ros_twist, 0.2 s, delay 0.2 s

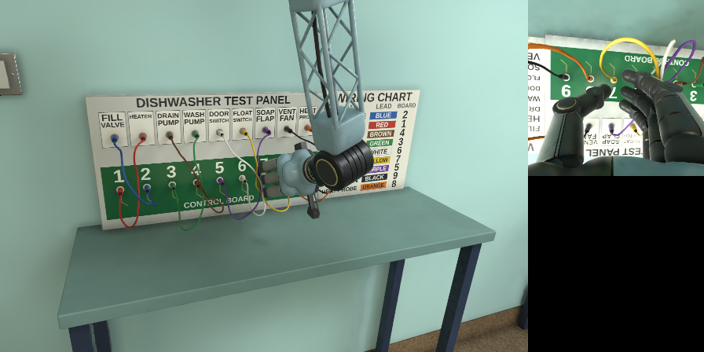R 741 24 131, 87 -25 -43, 27 96 0, 14, tips 0 -20 176, 30 18 178, 0 18 178, -30 17 178. Camera 118 626 450, 70 -62 -34, -66 -75 3

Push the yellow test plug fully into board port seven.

twist: {linear: {x: 0.044, y: -0.012, z: -0.019}, angular: {x: 0.00, y: 0.00, z: 0.00}}
gripper: {position: 0.015}
thumb: {thumb_x: 0.000, thumb_y: 0.000, thumb_z: 0.000}
index: {index_x: 0.000, index_y: 0.000, index_z: 0.000}
middle: {middle_x: 0.000, middle_y: 0.000, middle_z: 0.000}
ring: {ring_x: 0.000, ring_y: 0.000, ring_z: 0.000}
